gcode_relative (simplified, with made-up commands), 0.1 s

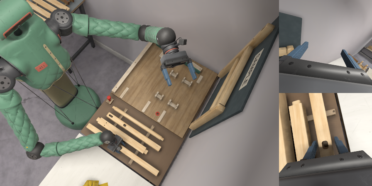R 785 -116 48, 50 2 -87, 5 -100 0, 57. L 897 226 799, 80 -59 -13, -58 -81 12, 110. Base. Camera 930 -182 1525, -18 32 -93, 81 58 4

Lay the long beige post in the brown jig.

T1 G91 G1 X-0.1 Y0.1 Z-4.7 A0.0 B0.0 C0.0 S17.1
